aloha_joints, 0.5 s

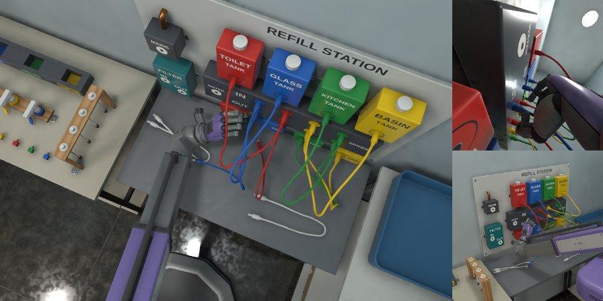R joints -3 62 230 -129 -97 123, 749 -149 982, 31 -95 0, -3 0 100, 8, tips 17 28 104, 18 67 106, 6 36 86, -9 32 78, -18 32 69. Torso joints 709. Base. Camera 377 -174 2017, 25 6 -97, 23 -97 -1
[-0.058, 1.075, 0.230, -2.248, -1.693, 2.141, 0.08, 0.017, 0.028, 0.104, 0.018, 0.067, 0.106, 0.006, 0.036, 0.086, -0.009, 0.032, 0.078, -0.018, 0.032, 0.069, 0.709, 0.000, 0.000, 0.000]

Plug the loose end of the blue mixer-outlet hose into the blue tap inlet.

[-0.146, 1.131, 0.146, -1.891, -1.343, 1.933, 0.08, 0.017, 0.029, 0.104, 0.017, 0.066, 0.105, 0.006, 0.037, 0.087, -0.009, 0.032, 0.078, -0.018, 0.033, 0.070, 0.709, 0.000, 0.000, 0.000]
